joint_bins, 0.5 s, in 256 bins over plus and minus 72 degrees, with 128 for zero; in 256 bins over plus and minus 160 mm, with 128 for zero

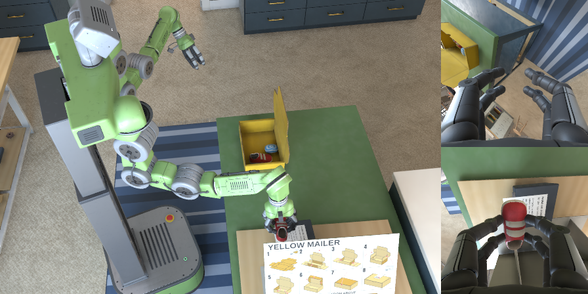R joints 37 -8 80 43 51 -140 36, 449 -487 970, 7 -11 -99, 94 -33 10, 32, tips 19 -24 146, 18 24 146, -18 22 146, -18 -21 146. L joints 47 3 74 26 94 -145 -61, 484 430 965, 28 -50 -82, -4 85 -53, 33, tips 18 24 146, 18 -24 147, -18 -24 146, -18 24 146. Torso joints 711. Base. Camera 34 -1140 2350, 20 60 -78, 93 -38 -5

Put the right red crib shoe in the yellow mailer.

128 128 128 128 128 128 128 35 128 128 128 128 128 128 128 128 128 128 128 128 128 127 129 128 128 128 128 65 128 128 128 128 128 128 128 128 128 128 128 128 128 171 195 105
